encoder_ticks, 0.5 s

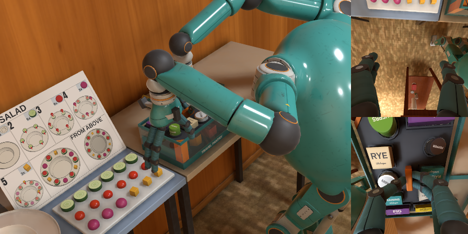R joints 146 -5 -98 59 131 -74 85, 338 267 123, 2 0 -100, 100 -2 2, 8, tips 0 -14 144, 12 11 147, -12 12 146. L joints -66 63 106 111 -69 115 -101, 105 577 254, 0 0 -100, -1 -100 0, 126, tips 0 75 145, 12 -74 147, -12 -74 147. Torso joints 433. Base. Camera -584 1210 960, 60 -58 -55, -74 -66 -12
3704,1995,935,2721,3535,1209,3019,8,0,-14,144,12,11,147,-12,12,146,1303,2765,3257,3314,1263,3353,899,126,0,75,145,12,-74,147,-12,-74,147,433,0,0,2048

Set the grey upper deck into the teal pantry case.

3693,1990,930,2728,3525,1222,3025,0,0,8,133,12,-6,139,-12,-5,138,1303,2765,3257,3315,1263,3353,899,126,0,75,145,12,-74,147,-12,-74,147,433,0,0,2048
